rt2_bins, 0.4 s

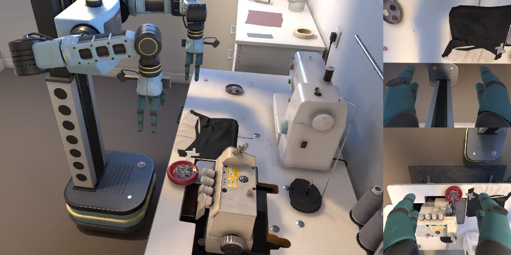R 371 -458 279, 0 0 -100, 0 100 0, 112, tips 19 -66 131, 19 66 131, -19 66 131, -19 -66 131. L 442 -52 218, 0 0 -100, 0 -100 0, 112, tips 19 66 131, 19 -66 131, -19 -66 131, -19 66 131. Camera 571 -1220 839, -9 79 -61, 99 13 3

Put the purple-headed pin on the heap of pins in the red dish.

0 126 139 117 129 128 147 53 128 139 128 128 117 128 128 117 128 128 139 128 128 138 128 128 128 128 0 128 128 128 128 128 128 128 128 128 128 128 128
